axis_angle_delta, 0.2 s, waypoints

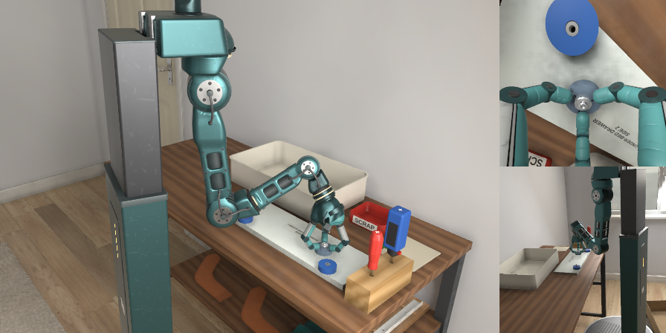R 396 -149 810, 0 0 -100, -43 90 0, 31, tips 0 -24 136, 21 12 136, -20 12 136. Base. Camera -271 -1046 1548, 39 83 -41, 90 -43 1

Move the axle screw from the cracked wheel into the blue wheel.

position: 0.0 0.0 -0.1; rotation: 0.17 0.96 0.22 0.1; gripper: 2.6; thumb: 0.0 0.4 0.1; index: -0.3 -0.2 0.1; middle: 0.3 -0.1 0.1
base: 0.0 0.0 0.0
